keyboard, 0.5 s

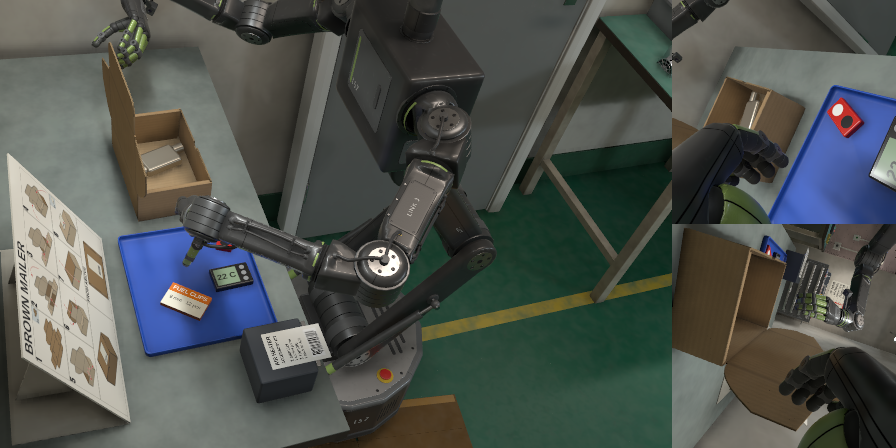R -289 1128 1441, -59 42 -69, 76 0 -65, 69, tips 15 5 124, 21 89 126, 4 88 125, -12 89 122, -28 91 109. L -53 1184 982, -25 97 3, -7 1 -100, 77, tips 15 -1 125, 21 -93 126, 4 -92 125, -13 -93 122, -28 -95 107. Base. Camera 2112, 14 73 66, 98 -19 0

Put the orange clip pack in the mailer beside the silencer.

R> x1 L> d1 f4 s49 e13 j1
